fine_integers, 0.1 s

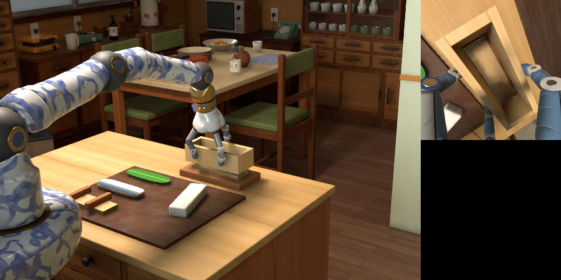R 768 -31 83, 24 -1 -97, 42 -90 11, 99, tips 0 -57 147, 55 31 146, -47 22 147. Base. Camera -630 -933 696, 79 52 -33, 54 -84 -3
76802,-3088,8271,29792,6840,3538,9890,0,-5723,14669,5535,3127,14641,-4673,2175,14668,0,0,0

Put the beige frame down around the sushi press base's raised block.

76664,-3202,7536,29815,6918,3340,8432,0,-5339,14669,4112,2357,14719,-3789,2174,14630,-12,-9,0
